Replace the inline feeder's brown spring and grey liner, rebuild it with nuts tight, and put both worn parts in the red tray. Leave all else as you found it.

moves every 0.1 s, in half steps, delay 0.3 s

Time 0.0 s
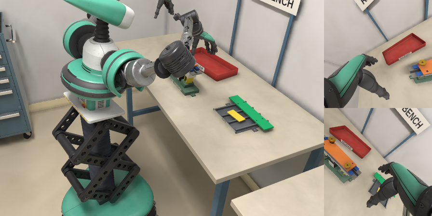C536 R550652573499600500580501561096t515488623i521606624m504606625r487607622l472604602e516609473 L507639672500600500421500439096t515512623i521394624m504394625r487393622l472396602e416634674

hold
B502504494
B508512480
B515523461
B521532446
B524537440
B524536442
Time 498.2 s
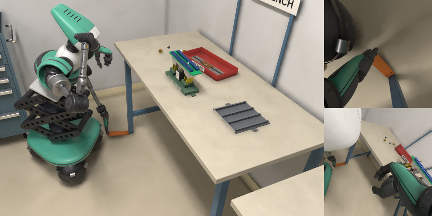C536 R424696624500600500564500577025t515527625i524566626m506566626r490540566l479539560e399716559 L408903753576557531553418520030t556396574i526356597m505346602r483355597l460377585e358778753

L514478508504500492500
L515478505503500490500m501510510
L515478505
L513480506505498492500
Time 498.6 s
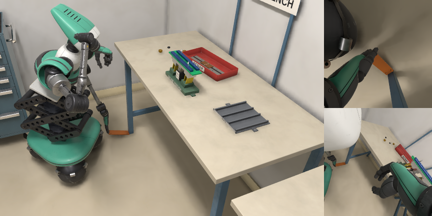C536 R424696624500600500564500577025t515527625i524566626m506566626r490540566l479539560e399716559 L408899753577556531552417520030t556396574i526356597m504346602r483355597l460377585e356776756

L514480508505498492500
L515480507
L514482508504500492500
L510490505m502510510
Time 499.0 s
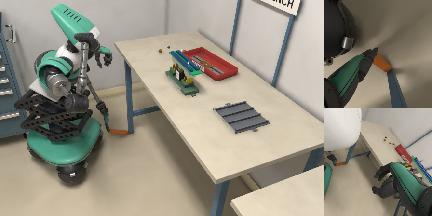C536 R424696624500600500564500577025t515527625i524566626m506566626r490540566l479539560e399716559 L409895754578554532550416519030t556396574i526356597m504347602r483355597l460377585e354774759

hold
Lm502510509
hold
hold
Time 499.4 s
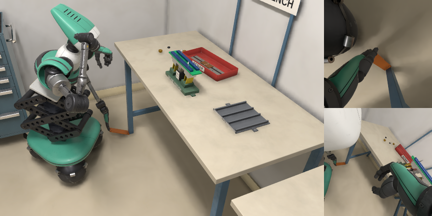C536 R424696624500600500564500577025t515527625i524566626m506566626r490540566l479539560e399716559 L410892754579553532549415519029t556396574i526356597m504347602r483355597l460377585e352773760

L510496503m501510509
L510490505504500492500m501510510
L513484506505500492500
L516480509505500492500m501510509
L518480508505500492500m501508508
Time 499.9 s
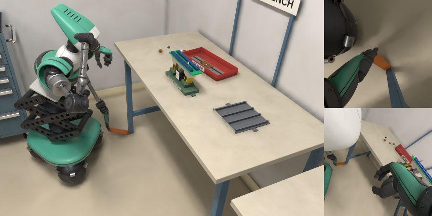C536 R424696624500600500564500577025t515527625i524566626m506566626r490540566l479539560e399716559 L410892754579552532549415519029t556396574i526356597m505348603r483355597l460377585e352773760

L518482508505500490500
L518482508m501507507
L518480508
L518480508505498490500m501508508
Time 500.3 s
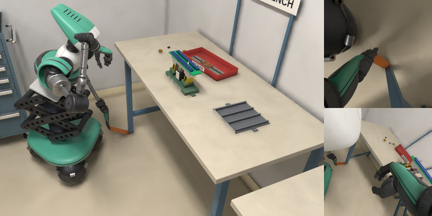C536 R424696624500600500564500577025t515527625i524566626m506566626r490540566l479539560e399716559 L411889754580551532548414518029t556396574i526356597m505349604r483355597l460377585e350771762

L518482508
L516482509505500490500
L518482508
L518482508505500492500
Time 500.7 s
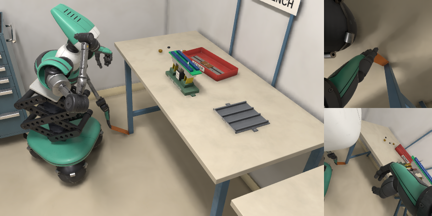C536 R424696624500600500564500577025t515527625i524566626m506566626r490540566l479539560e399716559 L413885755581549533545413518029t556396574i526356597m505348603r483355597l460377585e349770764

L518482508505500492500
L516484509505500490500m501507508
L513490506
Lm501506507
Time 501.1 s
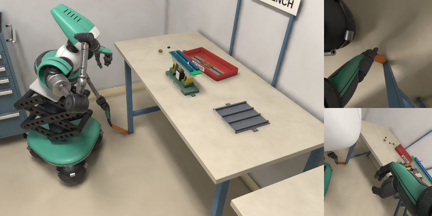C536 R424696624500600500564500577025t515527625i524566626m506566626r490540566l479539560e399716559 L415882756582547533544412517029t556396574i526356597m505348603r483355597l460377585e348768765

L508498504
Lm500507507
hold
hold
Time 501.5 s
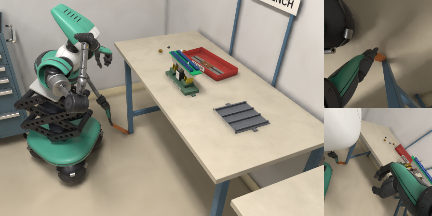C536 R424696624500600500564500577025t515527625i524566626m506566626r490540566l479539560e399716559 L416880756583545533542411516029t556396574i526356597m504347603r483355597l460377585e348768766

Lm501506506
L508496505m502505505
L514490508
L516486509505498492500m502504504
L518486508
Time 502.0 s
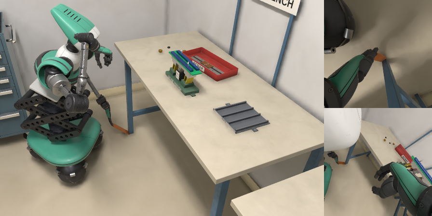C536 R424696624500600500564500577025t515527625i524566626m506566626r490540566l479539560e399716559 L416880756583545533542411516029t556396574i526356597m504348604r483355597l460377585e347768766

L516486509505500492500m502504504
L519486510504500492500
L518486508504500492500m501504504
L518488508505500492500
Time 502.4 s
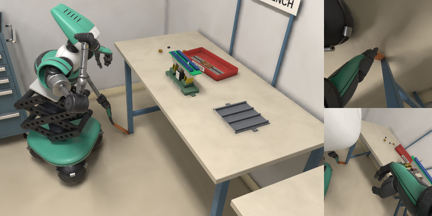C536 R424696624500600500564500577025t515527625i524566626m506566626r490540566l479539560e399716559 L418877757583543534540410516029t556396574i526356597m504348603r483355597l460377585e347767766

L518488508505500492500m501503503
L518488508
L519486510503500490500
L519488510
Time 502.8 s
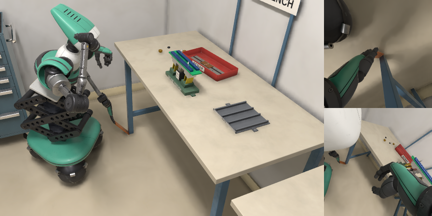C536 R424696624500600500564500577025t515527625i524566626m506566626r490540566l479539560e399716559 L420874758585541534538409514029t556396574i526356597m504347602r483355597l460377585e347766768

L516488509505500492500
L518488508505498492500
L514492508
L510496505
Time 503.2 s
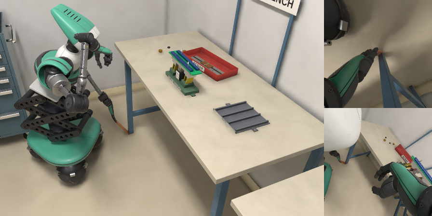C536 R424696624500600500564500577025t515527625i524566626m506566626r490540566l479539560e399716559 L423872759586539534536408514029t556396574i526356597m504348603r483355597l460377585e347765769

hold
L503500503
Lm501501502
hold
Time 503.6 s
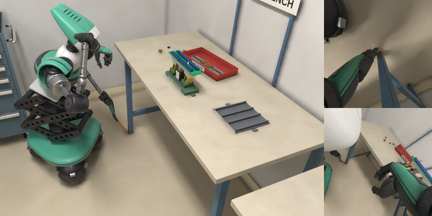C536 R424696624500600500564500577025t515527625i524566626m506566626r490540566l479539560e399716559 L424870759586537535535407514029t556396574i526356597m504349604r483355597l460377585e347765769

Lm501500501
Lm501501501
Lm501503503
Lm501502501
hold
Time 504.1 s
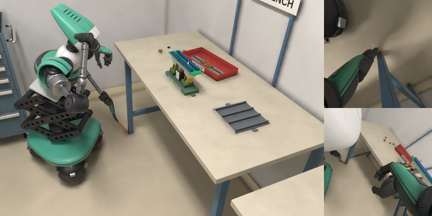C536 R424696624500600500564500577025t515527625i524566626m506566626r490540566l479539560e399716559 L424870759586537535534407514030t556396574i526356597m504347602r483355597l460377585e347765769

Lm501497496
L506498504504500494500m501497495
L511494507m501497495
L514494508504500494500m501497495
L515494507504500492500m501498495
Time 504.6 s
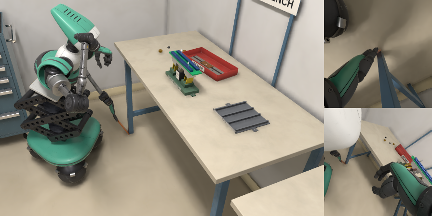C536 R424696624500600500564500577025t515527625i524566626m506566626r490540566l479539560e399716559 L424870759586537535535407514028t556396574i526356597m504350606r483355597l460377585e347765769

L515492507m501498495
L515492507504500494500m501502500
L515494507504500494500m501499496
L513494506502500495500m501496495
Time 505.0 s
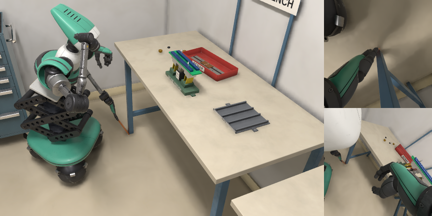C536 R424696624500600500564500577025t515527625i524566626m506566626r490540566l479539560e399716559 L426868760587535535533406513030t556396574i526356597m504347602r483355597l460377585e347765769

L513494506502500495500m501499499
L513494506502500495500
L513494506502500495500m501502504
L515494505502500495500m501501502
